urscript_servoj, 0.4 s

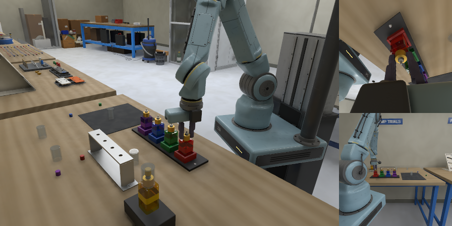R joints -2 26 34 124 -36 42 -52, 410 193 94, 0 0 -100, 100 9 0, 22. Torso joints 518. Base. Camera 637 818 448, -23 -89 -40, -97 24 2
servoj([-0.0271, 0.4624, 0.5955, 2.1722, -0.6287, 0.7300, -0.9150])
rq_move(177)
set_torso([0.518])
set_base([0.000, 0.000, 0.0000])

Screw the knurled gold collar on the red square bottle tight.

servoj([-0.2414, 0.4354, 0.3498, 2.1483, -0.4480, 0.6977, -0.1239])
rq_move(211)
